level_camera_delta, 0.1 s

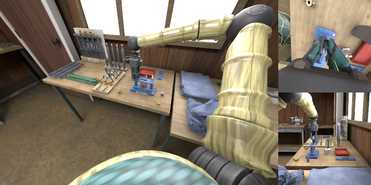R -26 389 615, 0 100 0, 32 0 95, 17. Base. Head -21 42. Camera 513, 0 67 74, 100 0 0

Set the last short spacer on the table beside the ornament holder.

R500475500500500500491 B500500500
